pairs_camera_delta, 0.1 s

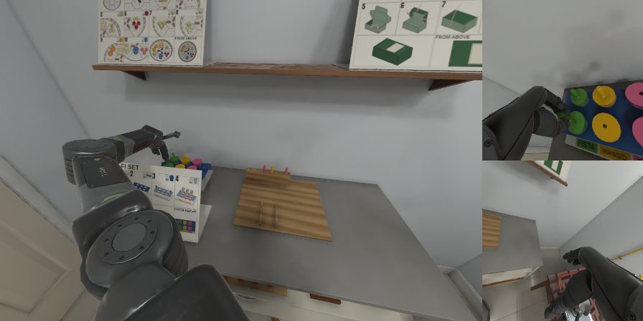R 428 83 11, -1 81 58, 77 -37 52, 96, tips 15 -12 123, 21 106 124, 4 106 125, -13 107 122, -28 104 102. L -413 -14 878, -2 79 61, 42 56 -71, 5, tips 14 -37 125, 25 -56 126, 6 -57 125, -10 -41 64, -21 -40 58. Base. Head 50 35. Camera 661, 0 -81 -58

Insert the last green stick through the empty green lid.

R: position x=+0 y=+0 z=+0 rotation rx=+0.0 ry=-0.1 rz=+0.1 | L: position x=+0 y=+20 z=+15 rotation rx=+0.1 ry=+0.0 rz=+0.0 grip=-5 thumb thumb_x=+1 thumb_y=-6 thumb_z=-1 index index_x=-1 index_y=+5 index_z=-2 middle middle_x=+0 middle_y=+2 middle_z=-1 ring ring_x=+0 ring_y=+0 ring_z=+0 little little_x=+0 little_y=+0 little_z=+0 | base forward=+0 left=+0 turn_left=+0.0
